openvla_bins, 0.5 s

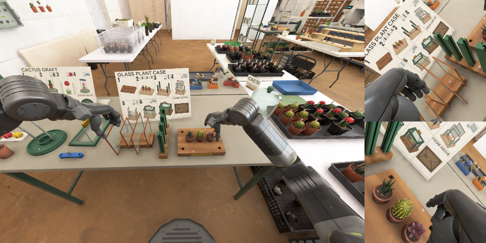R 143 47 591, 0 72 69, -37 -64 67, 65, tips 15 -6 125, 17 101 125, 5 47 92, -11 44 93, -23 49 96. L -267 28 453, 0 72 69, -32 66 -68, 48, tips 15 -15 124, 21 -78 126, 4 -78 126, -12 -78 122, -28 -81 109. Base. Head -1 40. Camera 537, 0 -72 -69

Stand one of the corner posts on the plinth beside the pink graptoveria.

128 128 128 128 128 128 192 128 127 128 128 128 128 128 128 124 128 128 121 128 127 113 128 128 128 128 128 128 127 128 128 128 128 128 128 128 128 128 128 128 128 128 128 128 128 128 128 128 128
